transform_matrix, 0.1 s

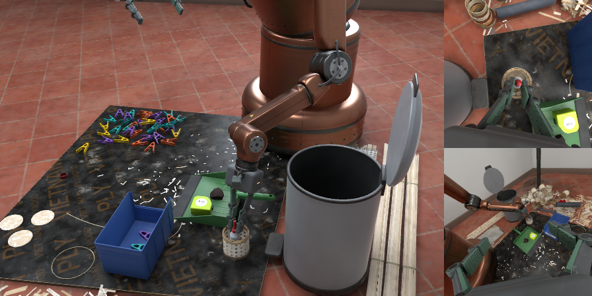R 569 -51 601, -7 84 -54, 100 9 1, 138. L 615 467 116, 30 14 -94, 42 -91 -1, 17. Camera 1107 1324 1055, -39 -73 -56, -87 50 -4
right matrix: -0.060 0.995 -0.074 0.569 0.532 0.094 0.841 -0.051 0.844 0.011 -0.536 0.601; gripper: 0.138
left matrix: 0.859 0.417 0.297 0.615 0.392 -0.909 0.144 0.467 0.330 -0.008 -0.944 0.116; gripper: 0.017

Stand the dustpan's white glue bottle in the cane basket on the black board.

right matrix: -0.060 0.995 -0.074 0.569 0.532 0.095 0.841 -0.051 0.844 0.011 -0.536 0.600
left matrix: 0.860 0.417 0.295 0.614 0.394 -0.909 0.138 0.467 0.326 -0.003 -0.945 0.117; gripper: 0.031
